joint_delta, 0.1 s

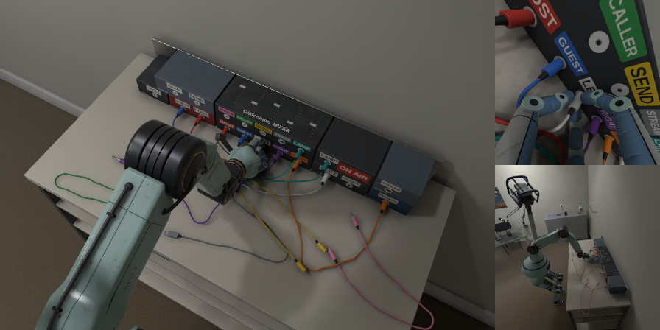R joints -2 53 100 3 -42 59, 672 18 26, 86 0 -51, 25 -87 43, 12, tips 0 -14 146, 11 7 145, -14 5 147. Torso joints 234. Base. Camera 63 -262 1046, 46 24 -86, 48 -88 2

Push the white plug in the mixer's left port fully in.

R500498502502503496516t500491501i509504502m496506500 B500500500
